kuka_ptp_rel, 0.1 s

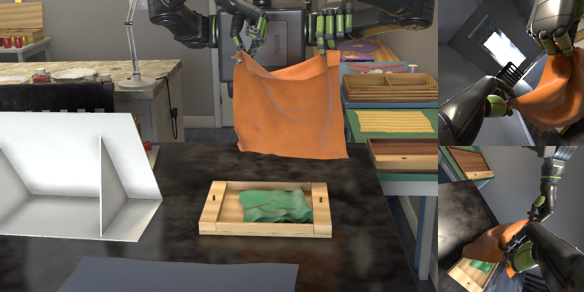R joints 111 8 -83 45 119 -78 -67, 603 12 1238, 37 1 -93, -17 98 -6, 0, tips 17 35 123, 24 46 124, 5 40 121, -10 43 56, -22 42 51. L joints 108 46 -81 96 65 -66 39, 607 188 1242, 38 1 -92, -90 25 -37, 0, tips 17 -56 120, 24 -65 125, 4 -32 117, -10 -43 56, -22 -42 51. Torso joints 448. Base. Camera 1834 127 1482, -92 -15 -35, -14 99 -4

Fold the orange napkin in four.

R: GRIP(0.1)
